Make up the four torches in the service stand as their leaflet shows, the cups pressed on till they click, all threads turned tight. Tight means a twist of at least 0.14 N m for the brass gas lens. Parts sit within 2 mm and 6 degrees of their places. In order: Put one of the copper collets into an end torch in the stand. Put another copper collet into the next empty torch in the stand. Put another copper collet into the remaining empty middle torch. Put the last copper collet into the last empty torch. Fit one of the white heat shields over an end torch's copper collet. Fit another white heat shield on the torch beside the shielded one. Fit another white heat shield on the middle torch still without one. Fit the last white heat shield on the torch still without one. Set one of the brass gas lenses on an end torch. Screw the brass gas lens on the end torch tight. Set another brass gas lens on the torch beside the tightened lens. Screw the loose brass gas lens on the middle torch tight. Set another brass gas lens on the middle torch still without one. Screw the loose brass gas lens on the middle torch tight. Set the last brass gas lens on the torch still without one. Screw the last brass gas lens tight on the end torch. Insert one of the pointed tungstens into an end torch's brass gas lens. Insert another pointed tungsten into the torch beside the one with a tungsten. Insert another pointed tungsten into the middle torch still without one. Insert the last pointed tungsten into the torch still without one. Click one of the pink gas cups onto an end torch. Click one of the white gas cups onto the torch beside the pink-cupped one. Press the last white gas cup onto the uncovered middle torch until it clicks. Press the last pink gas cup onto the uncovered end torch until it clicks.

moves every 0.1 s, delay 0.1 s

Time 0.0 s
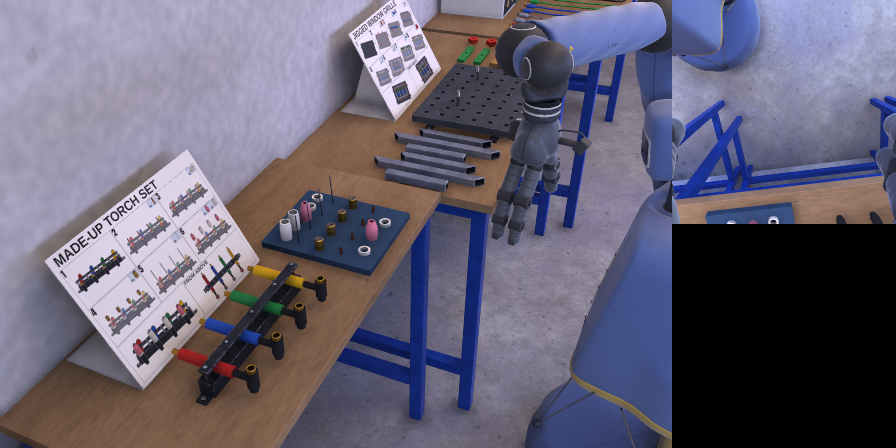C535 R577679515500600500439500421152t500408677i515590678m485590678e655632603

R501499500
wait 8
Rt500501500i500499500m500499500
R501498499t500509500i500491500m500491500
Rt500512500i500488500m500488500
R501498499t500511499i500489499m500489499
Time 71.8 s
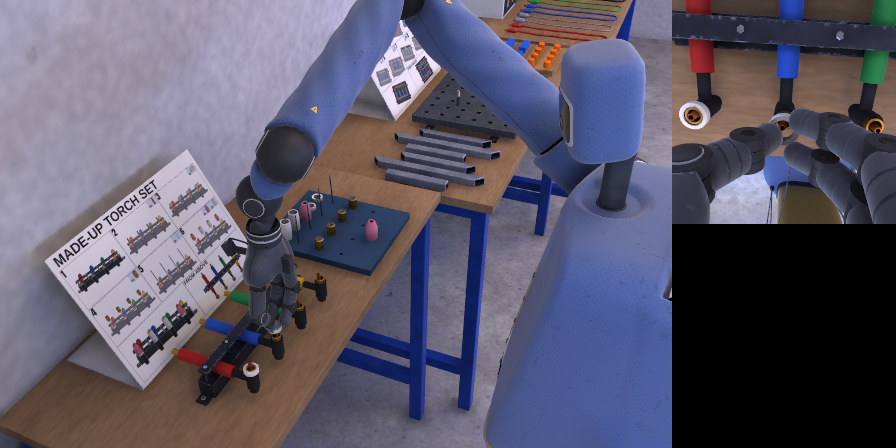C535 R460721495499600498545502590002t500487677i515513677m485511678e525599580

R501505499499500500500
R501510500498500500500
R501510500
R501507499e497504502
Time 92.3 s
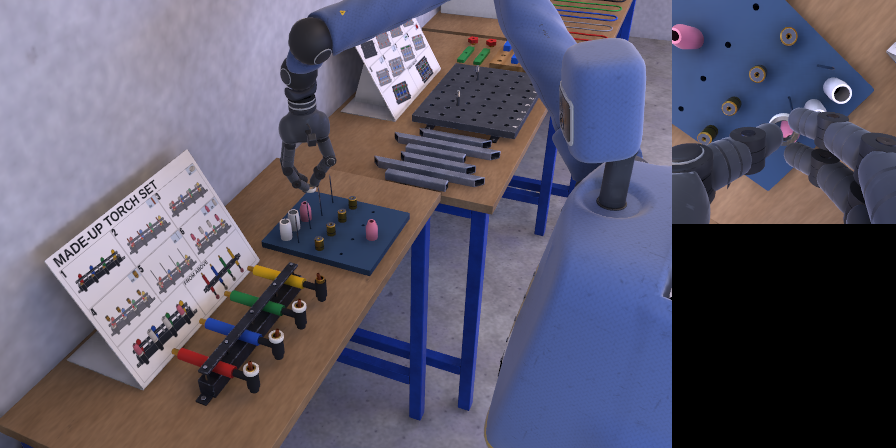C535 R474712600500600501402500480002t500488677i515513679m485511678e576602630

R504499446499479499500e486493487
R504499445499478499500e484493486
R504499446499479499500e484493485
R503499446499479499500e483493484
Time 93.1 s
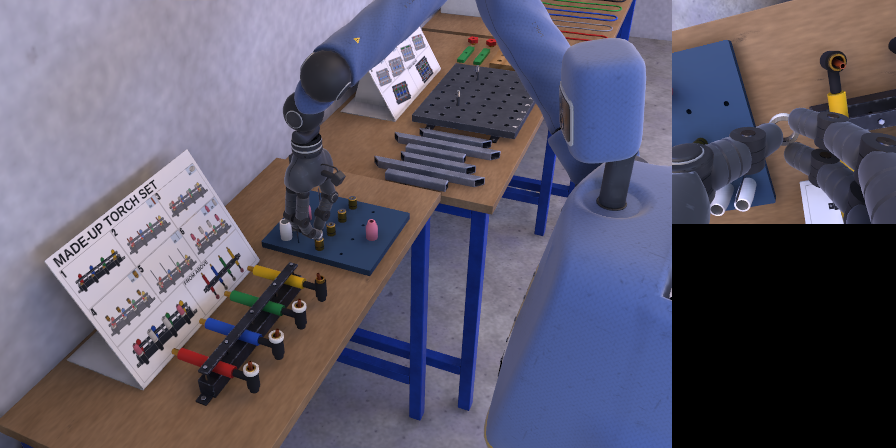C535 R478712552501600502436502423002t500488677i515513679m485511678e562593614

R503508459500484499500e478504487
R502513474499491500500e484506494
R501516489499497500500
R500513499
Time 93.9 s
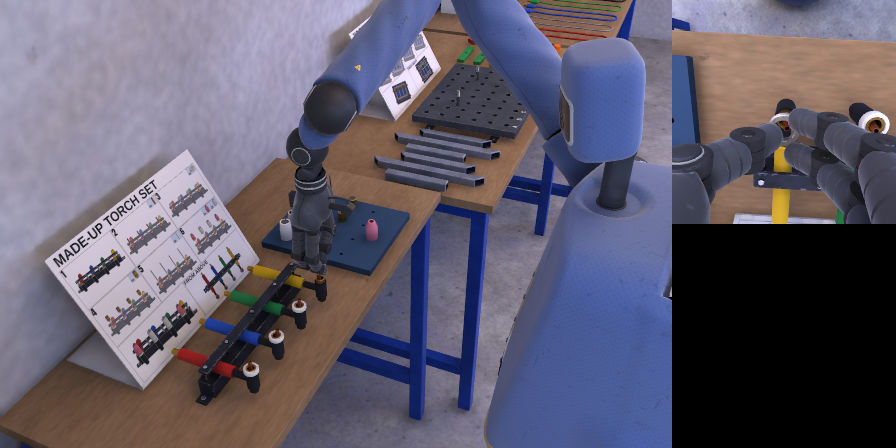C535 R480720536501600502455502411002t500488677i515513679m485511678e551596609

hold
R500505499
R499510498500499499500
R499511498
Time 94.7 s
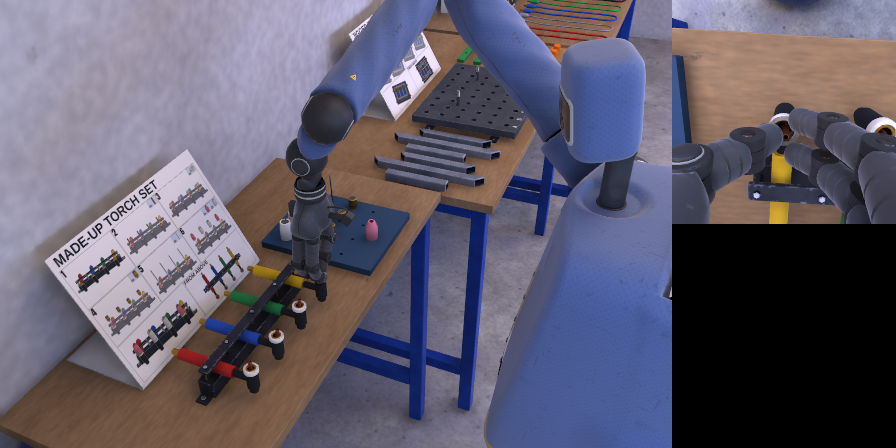C535 R479726535502600502455502411002t500488677i515513679m485511678e548599610

R500504498
R500502499
hold
hold
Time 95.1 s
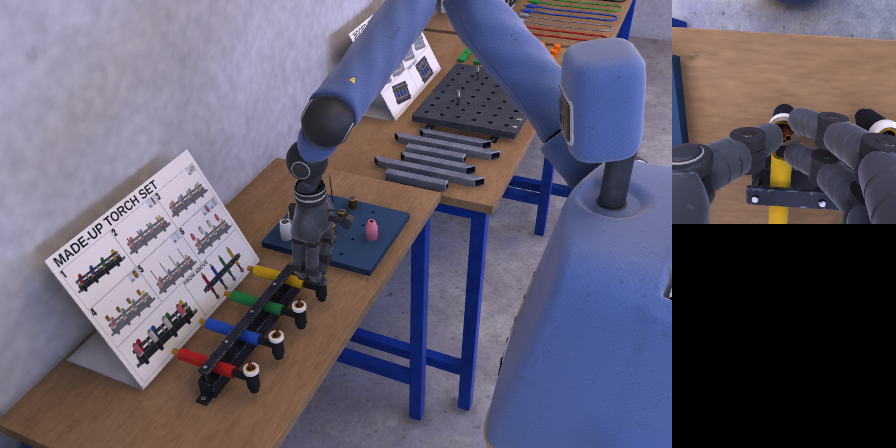C535 R479727535501600502455502411002t500488677i515513679m485511678e547600610

R501500499t500505498i500495498m500496498
Rt500500499i500499498m500500499
Rt500496500i500503499m500504500
Rt500494500i500504499m500506500
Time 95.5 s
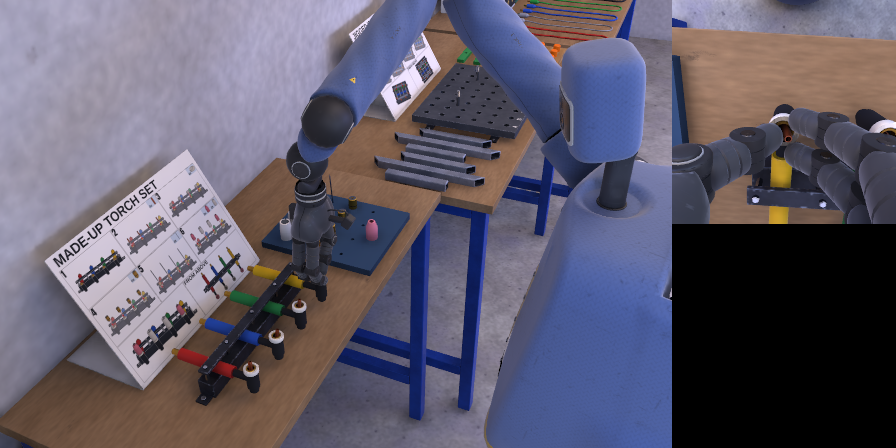C535 R479727535501600502455502411003t500487676i515513678m485512678e547600610

R500499498t500493500i500504500
R500497498t500493501i500504500m500504500e501498499
R500491499t500492501i500506501m500506500e505495498
R501483500500499500500t500496500i500505500e509492499
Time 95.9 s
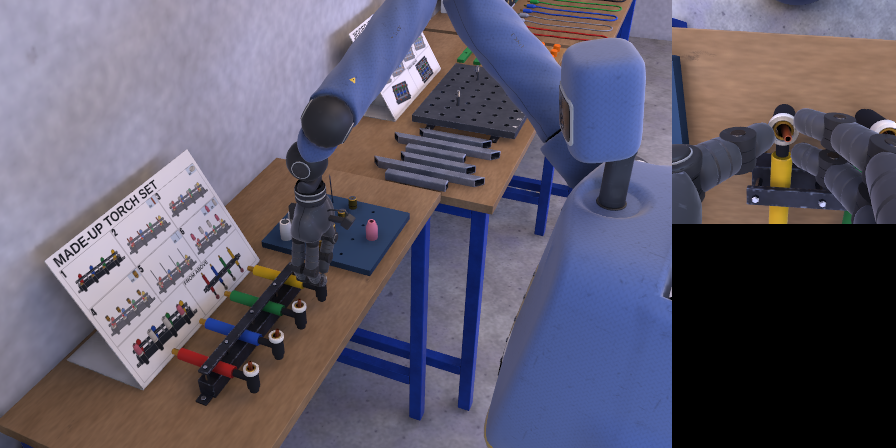C535 R479727535502600502455502411015t500480676i515518678m485517678e547600610

R501477505500495500500t500498500e514490501
R500477513500490500500i500501500m500501500e517490504
R500488524500482500500e518496510
R499501534499474500500e518501514
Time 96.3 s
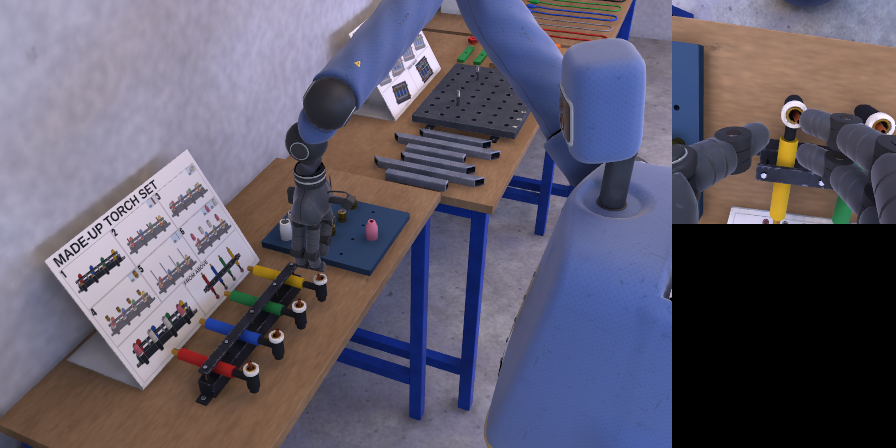C535 R479718540501600502465502406022t500477677i515522678m485522678e553595610

R499509538499471499500
R499509538500470500500
R500509538500470500500
R500510538500470500500e515504513
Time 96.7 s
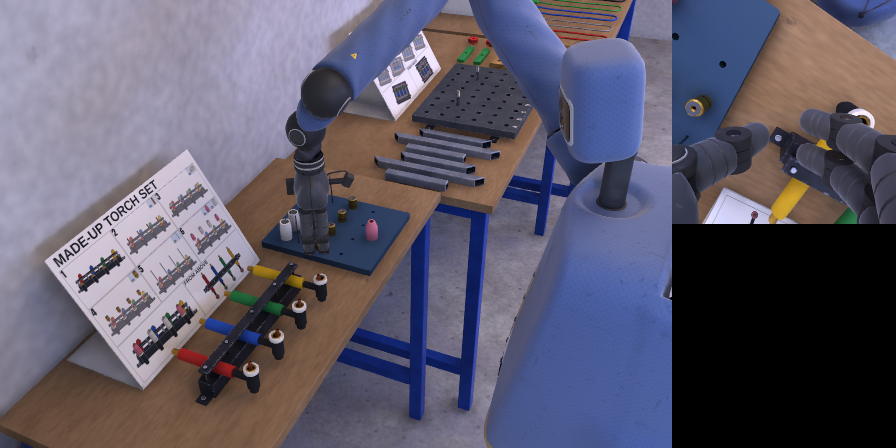C535 R478722556501600500508500400022t500477677i515522678m485522678e560596616

R500510538500470501500e515503512
R500509537500471501500e514503511
R500508535501473501500
R500509531501476501500e508513516
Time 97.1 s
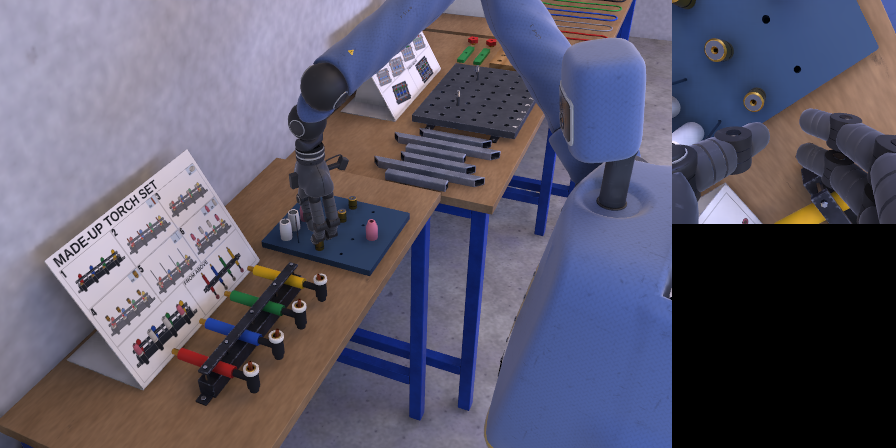C535 R478727573500600499549499413022t500477677i515522678m485522678e567597622

R500510518501484500500e502522520
R500512507500493500500
R500509500
R500503499
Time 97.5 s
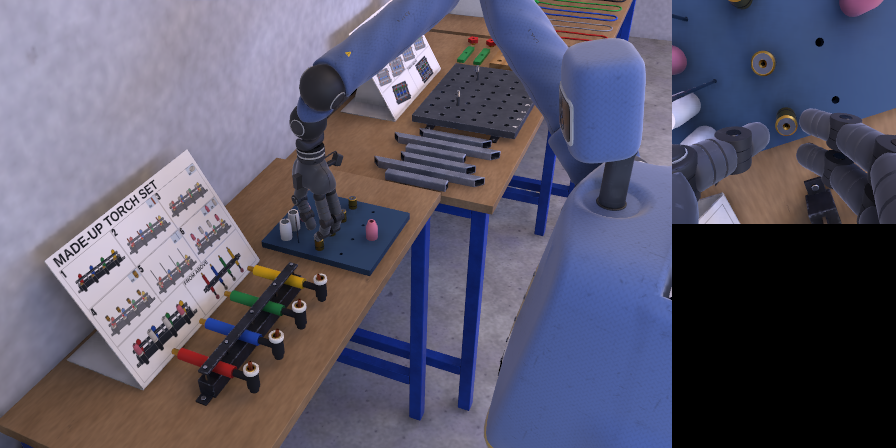C535 R477732580500600499565499424022t500477677i515522678m485522678e568604628

hold
hold
R500507499
R500516498
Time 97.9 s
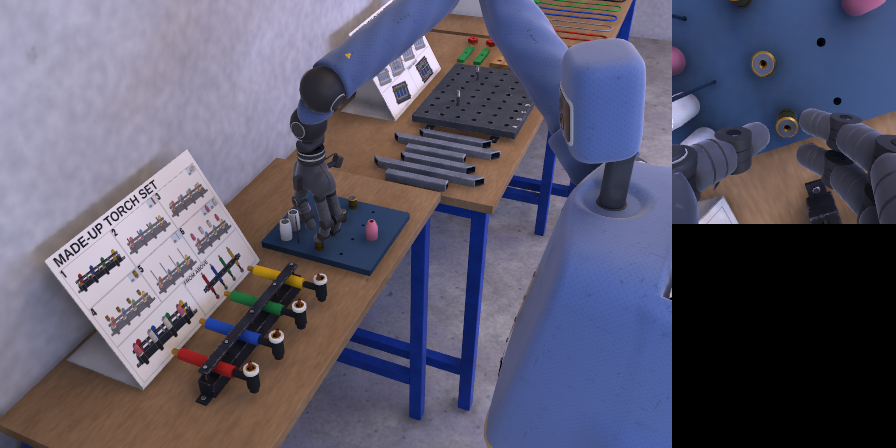C535 R477732580500600500565500424022t500477677i515522678m485522678e568605628

R500518498
R500513499
R501506498
R501501498
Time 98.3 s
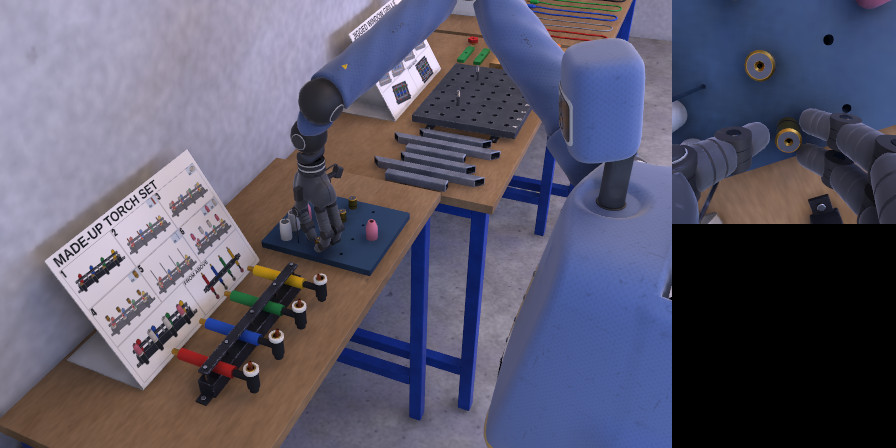C535 R477739580500600500565500424022t500477677i515522678m485522678e565608630

hold
Rt500504500i500496500m500496500
Rt500505500i500495500m500495500
Rt500505500i500495500m500495500
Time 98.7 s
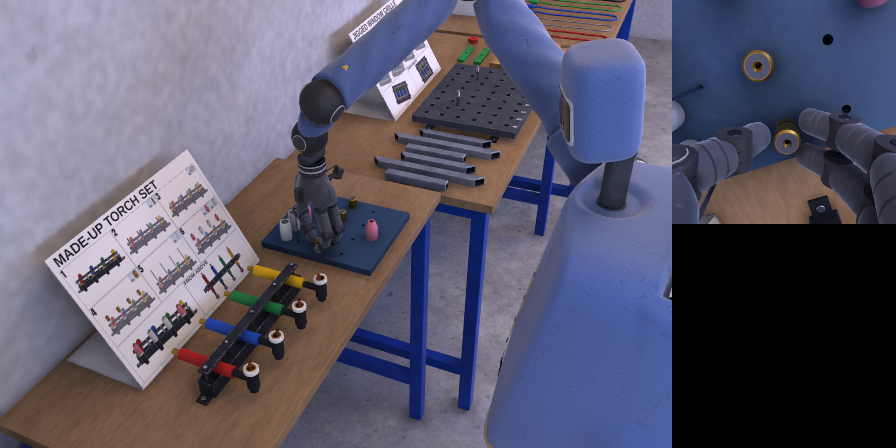C535 R477740580500600500565500424021t500478677i515521678m485521678e565609630

Rt500505500i500495500m500495500
Rt500505500i500495500m500495500
Rt500499500i500499500m500495500
Rt500503499i500498499m500498499
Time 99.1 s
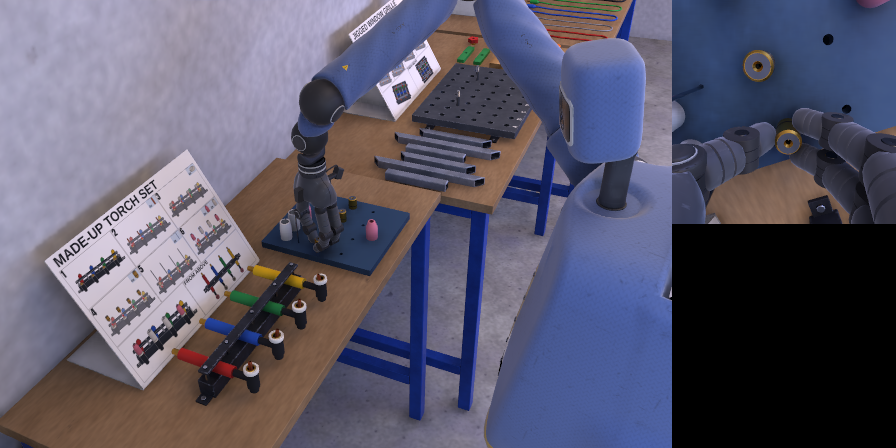C535 R477740580500600500565500424010t500483677i515516679m485515679e565609630

Rt500508497i500495498m500495498
Rt500512495i500492497m500494497
Rt500509497i500494498m500495498
Ri500493498m500493498
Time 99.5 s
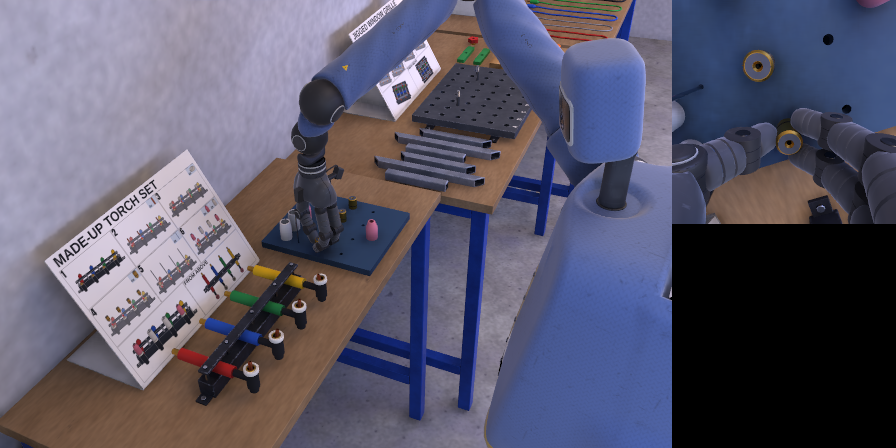C535 R477740580500600500565500424008t500484676i515515678m485515678e565609630

Rt500508497m500493497
Ri500494498
hold
hold
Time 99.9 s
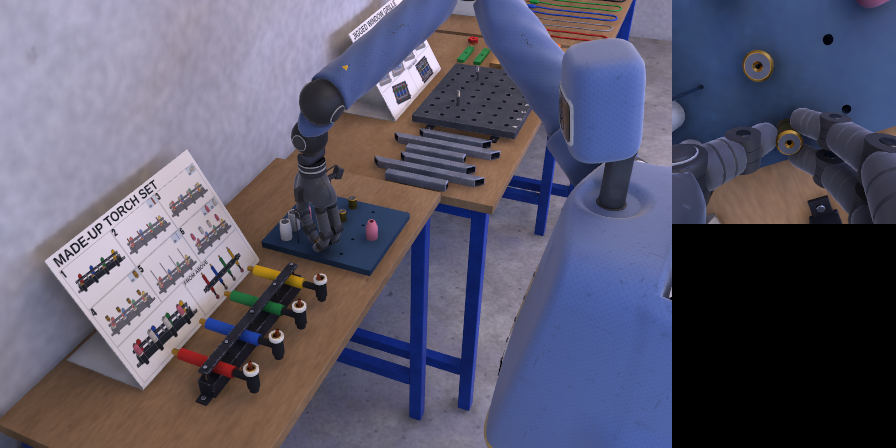C535 R477740580500600500565500424008t500484677i515514678m485515678e565609630

R500493499
R500486499
R500476498e506488494
R500469496501499500500
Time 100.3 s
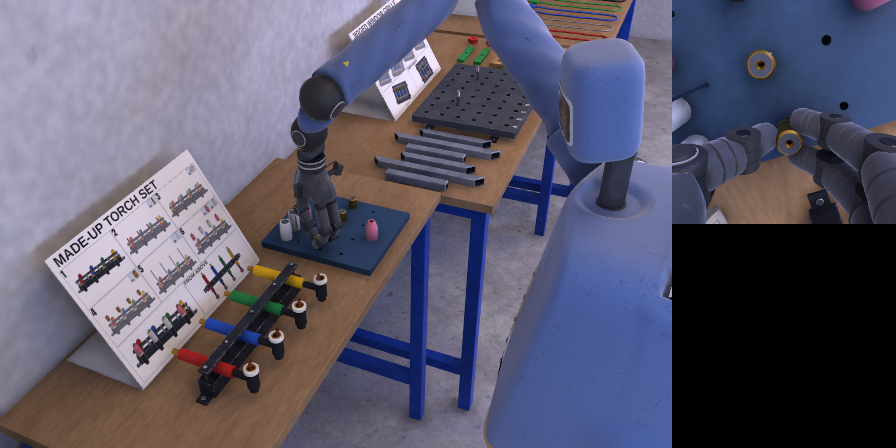C535 R477736580500600500565500424008t500484676i515514678m485515678e566608630

R496463487501494500500
R493463475500487499500
R488473461500480499500i500494497e485481474
R486486452501475499500t500509496i500493497m500492497e475484471
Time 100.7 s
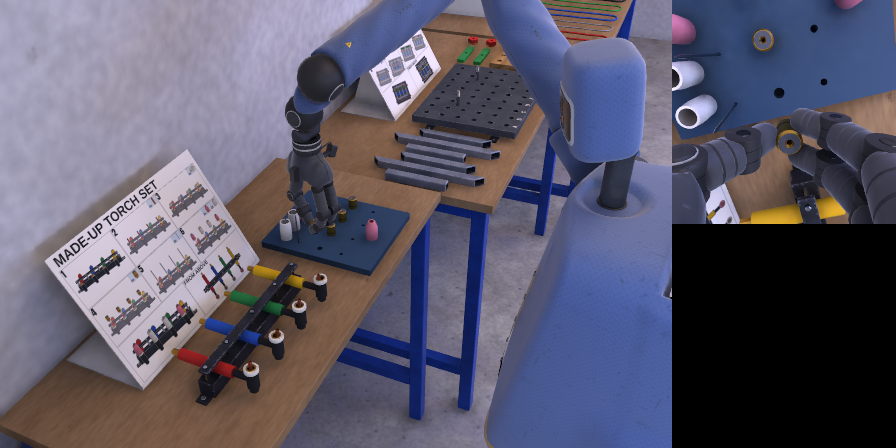C535 R475722573500600500574500433008t500484676i515514678m485515678e568599624

R485492447501472500500t500510496i500492497m500491497e471487469
R485493447500472500500t500512495e472489470
R485494447499472499500e472491468
R485493448500472499500m500490496e473492467
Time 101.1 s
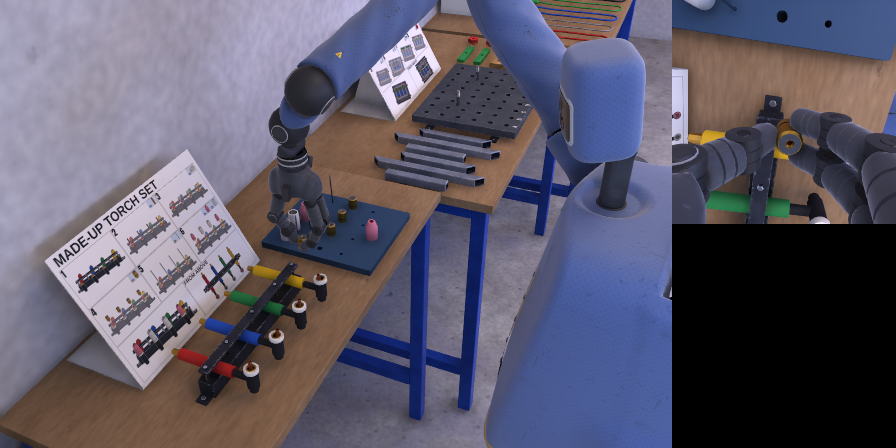C535 R469719551500600501595500468007t500485676i515514678m485515678e557592610

R485493447500472500500t500511496i500491497e474492465
R485493447500472500500e475491464
R485493447499472500500e476492463
R485493448499472499500e478494462
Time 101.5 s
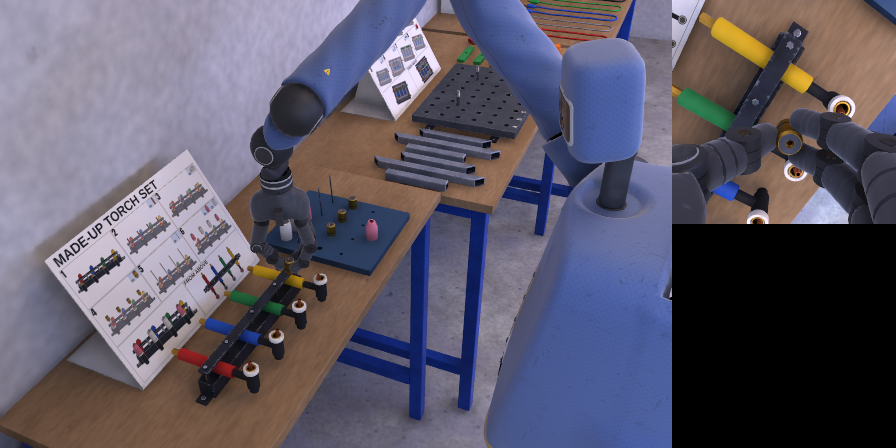C535 R464716532501600502600499505007t500485676i515514678m485515678e546588593

R485494448500472499500e478495460
R485493447500472500500e480495458
R485493447499472500500e482494457
R485493447499472500500
